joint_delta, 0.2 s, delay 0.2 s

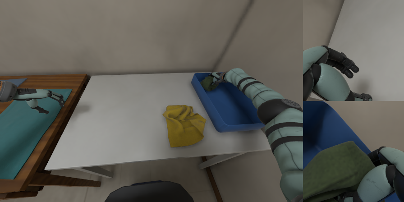R joints 71 58 -60 33 115 -33 -15, 732 -498 36, 26 0 -97, 97 0 26, 26, tips 13 18 104, 18 58 105, 3 55 105. L joints 29 94 -11 106 134 -70 -12, 475 361 154, -1 -1 -100, -64 77 0, 41, tips 13 -12 105, 18 -66 106, 3 -66 105. Torso joints 181. Base. Head -6 37. Camera 186 -8 495, 65 -8 -76, -10 -100 2

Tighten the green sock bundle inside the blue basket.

R548633407693447495676499t500500500i500500500m500500500 L498503503501503500500501t500501500i500500500m500500500 T499 B500500500
